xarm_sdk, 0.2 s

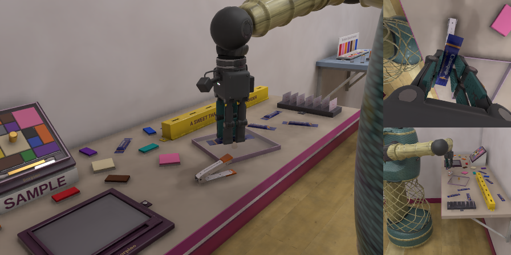R 458 160 107, 1 1 -100, 99 -11 1, 26. Base. Camera -158 508 388, 87 -35 -35, -40 -92 -5
arm.set_servo_cartesian([457.6, 159.8, 106.8, 179.4, -0.8, 83.6])
arm.set_gripper_position(196)
base.move(0.0, 0.0, 0.0)

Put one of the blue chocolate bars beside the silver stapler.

arm.set_servo_cartesian([463.9, 113.2, 88.6, 179.6, -0.3, 87.5])
arm.set_gripper_position(185)
